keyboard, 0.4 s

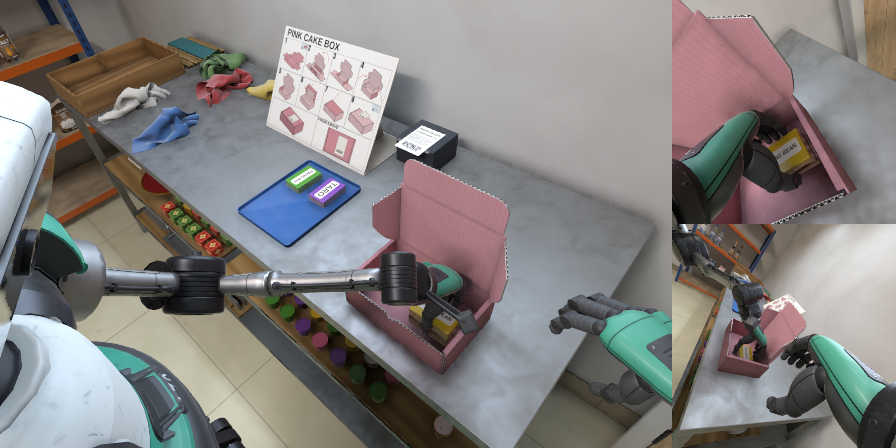R 244 495 241, -16 90 40, -34 -43 84, 62, tips 15 8 124, 21 85 125, 4 86 126, -12 86 121, -28 88 110. L 121 666 417, -1 100 0, -71 -1 -71, 64, tips 15 -7 125, 22 -86 126, 4 -86 125, -12 -86 122, -28 -87 109. Base. Camera 1510, -7 71 70, 99 10 0

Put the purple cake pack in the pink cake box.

L> r18 index -1 1 0
